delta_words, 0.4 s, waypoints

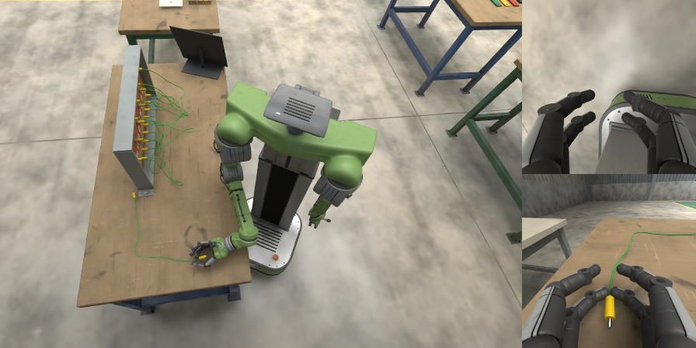R -179 1246 278, -87 37 -31, -34 0 94, 22, tips 18 -19 147, 18 19 146, -18 9 143, -18 -7 143. L 492 1701 644, 21 96 21, -35 27 -90, 40, tips 18 28 147, 18 -28 147, -18 -28 147, -18 28 147. Base. Camera 2112, 7 87 49, 100 -8 0

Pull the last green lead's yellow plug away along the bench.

R down 1 cw 1 open 9t500494500i500506500m500520504r500477504 L right 0 tipaway 0 open 1t500500500i500500500m500500500r500500500 B500500500
